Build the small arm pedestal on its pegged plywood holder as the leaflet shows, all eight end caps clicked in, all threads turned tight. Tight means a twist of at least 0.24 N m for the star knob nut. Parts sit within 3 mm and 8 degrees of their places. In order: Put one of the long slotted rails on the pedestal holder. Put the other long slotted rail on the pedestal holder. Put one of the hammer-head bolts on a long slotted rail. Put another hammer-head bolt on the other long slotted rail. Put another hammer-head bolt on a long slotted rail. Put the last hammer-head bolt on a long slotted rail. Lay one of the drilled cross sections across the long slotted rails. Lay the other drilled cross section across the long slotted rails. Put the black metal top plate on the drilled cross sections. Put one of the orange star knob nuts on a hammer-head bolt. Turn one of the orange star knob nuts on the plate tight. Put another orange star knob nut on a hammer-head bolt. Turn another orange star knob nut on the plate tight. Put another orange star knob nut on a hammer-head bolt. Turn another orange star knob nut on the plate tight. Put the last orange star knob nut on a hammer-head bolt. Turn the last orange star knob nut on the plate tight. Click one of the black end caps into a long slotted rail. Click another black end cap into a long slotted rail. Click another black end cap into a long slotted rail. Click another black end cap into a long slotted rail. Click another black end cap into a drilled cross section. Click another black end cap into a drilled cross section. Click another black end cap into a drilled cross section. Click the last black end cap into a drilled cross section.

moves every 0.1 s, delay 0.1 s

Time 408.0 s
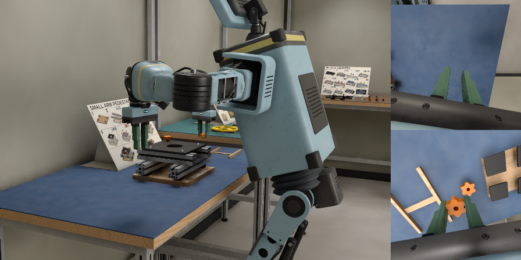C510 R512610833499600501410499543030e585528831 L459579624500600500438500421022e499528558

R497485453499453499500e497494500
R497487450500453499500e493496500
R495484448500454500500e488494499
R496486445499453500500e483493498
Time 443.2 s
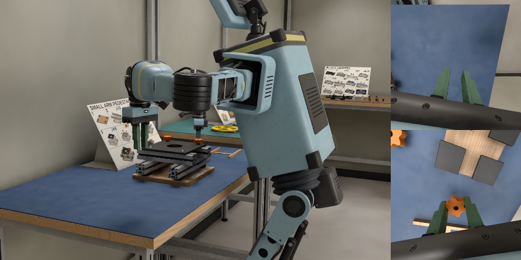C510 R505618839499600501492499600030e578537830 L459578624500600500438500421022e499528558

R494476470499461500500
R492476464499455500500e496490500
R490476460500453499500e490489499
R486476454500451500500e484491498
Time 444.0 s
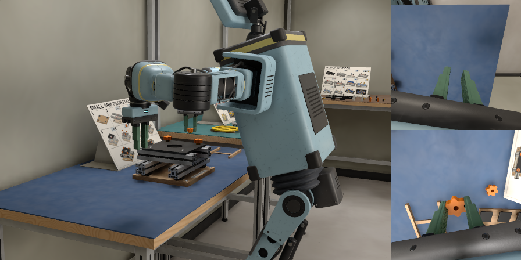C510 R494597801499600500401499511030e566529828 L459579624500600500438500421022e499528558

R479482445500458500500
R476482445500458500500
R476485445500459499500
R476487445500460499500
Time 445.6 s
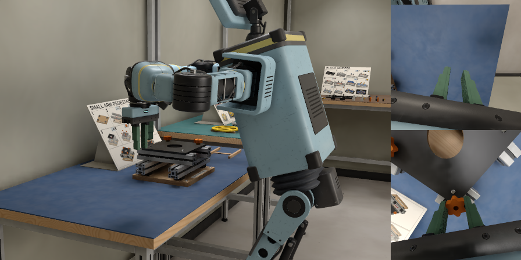C510 R456590718500600500543500410030e509529775 L459579624500600500438500421022e499528558

hold
R500501501
R504508504500501500500
R508516507500502500500
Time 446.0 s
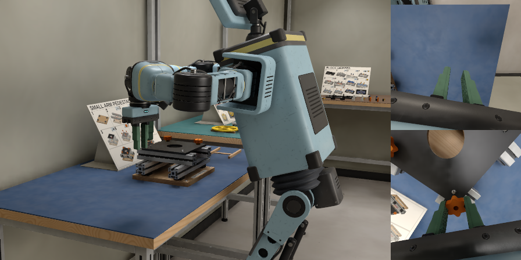C510 R457592719500600500542500409030e509530776 L459579624500600500438500421022e499528558

R506514505499502500500
R501508502
R500506500
R500506499501504500500
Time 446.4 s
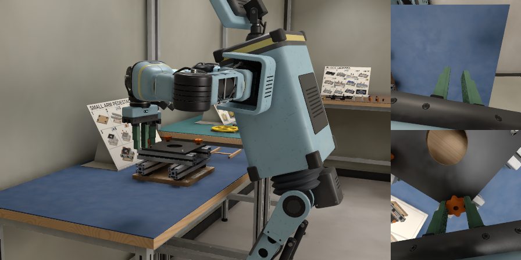C510 R459597721500600499541499409030e510532778 L459579624500600500438500421022e499528558

R500503499500524500500
R500502500500546500500
R500502501500556500500
R499502501500558500500e500498500
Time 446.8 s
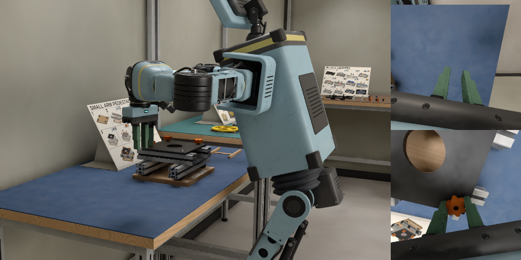C510 R459597720500600499485499401030e510533778 L459579624500600500438500421022e499528558

R499502501500558500500
R499502500501558500500
R499502500501557500500
R499502501500558500500
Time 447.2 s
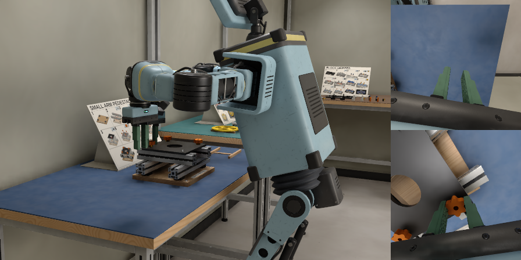C510 R459597720500600499415499448030e510533777 L459579624500600500438500421022e499528558

R499502501500558500500
R499501501500558500500
R499501501501558500500
R499501501501558500500
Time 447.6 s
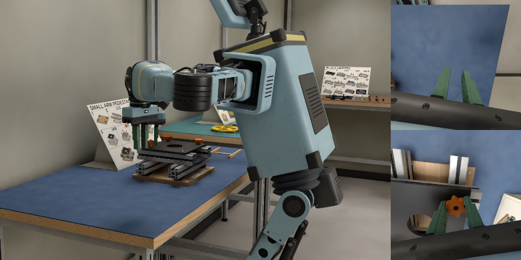C510 R458597720500600499405500532030e510533777 L459579624500600500438500421022e499528558

R500501501500558501500
R500501501500558501500
R499501501500558500500
R499501501500558500500
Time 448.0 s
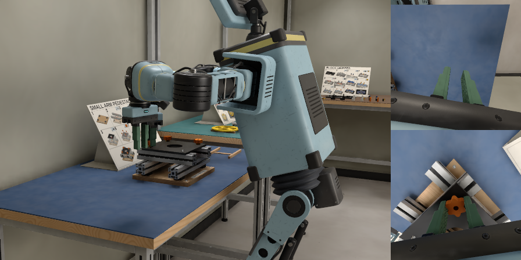C510 R458597720500600499474501597030e510534778 L459578624500600500438500421022e499528558

R500501501500558500500
R500501501500557500500
R500501501500557500500
R500501501500558500500
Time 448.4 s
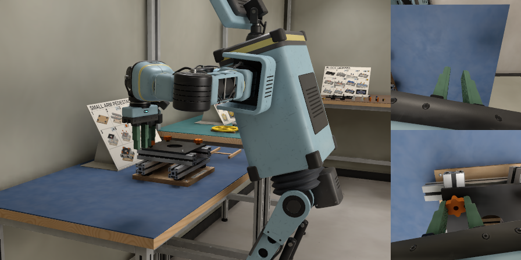C510 R458597720500600499548501587030e510535778 L459578624500600500438500421022e499528558

R500501501500557500500
R500501501500558500500
R500501501500558500500
R500501501501553500500
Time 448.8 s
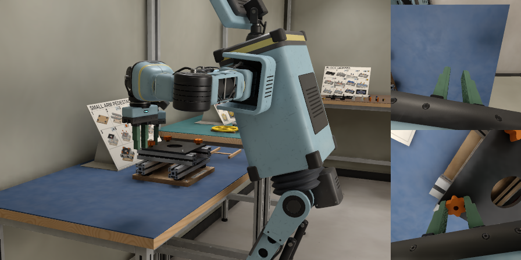C510 R458597720500600499598500519030e511537778 L459579624500600500438500421022e499528558

R500498501501533500500
R500496501500511500500
hold
hold
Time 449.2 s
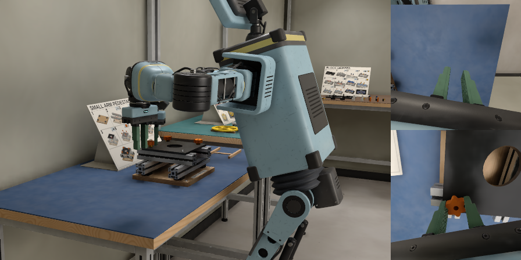C510 R459597720501600499599499489030e511537778 L458579624500600500438500421022e499528558

hold
R500498500
R500499500501500500516
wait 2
R500501500
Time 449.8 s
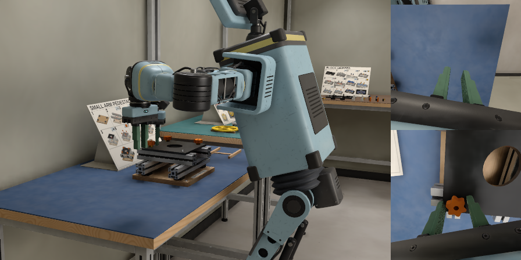C510 R459597721500600500599500489046e511537778 L459578624500600500438500421022e499528558

R500501500500496500500
R500500499500475500500
R500500499500454500500
R500500499500445500500e499494500
